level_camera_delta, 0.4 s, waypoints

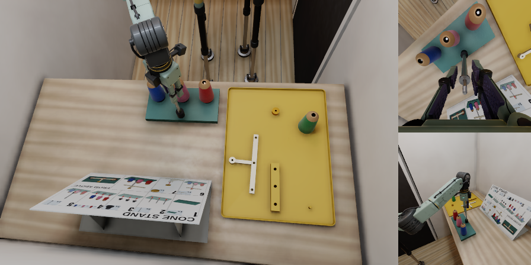R -163 744 421, 0 100 -1, 75 -1 -66, 28. Base. Camera 938, -10 93 36, 99 11 0

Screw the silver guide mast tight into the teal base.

R500487501499404501500 B501500500
